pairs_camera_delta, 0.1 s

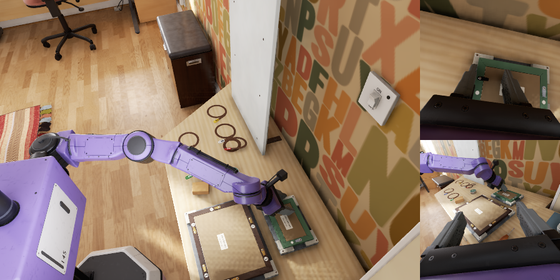R 1 389 633, 41 -57 71, 91 21 -35, 94. L 247 209 968, 69 33 65, 27 71 -65, 47. Camera 931, -8 -65 -75

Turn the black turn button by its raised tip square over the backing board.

R: position x=+0 y=+0 z=+0 | L: position x=-4 y=-11 z=-12 rotation rx=+0.0 ry=+0.0 rz=+0.1
